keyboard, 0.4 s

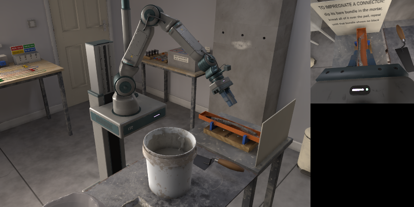R 349 530 1127, 48 72 -50, -72 0 -69, 24. Base. Camera 1567, -1 42 91, 100 2 0

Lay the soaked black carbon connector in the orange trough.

> a25 r16 w25 z76
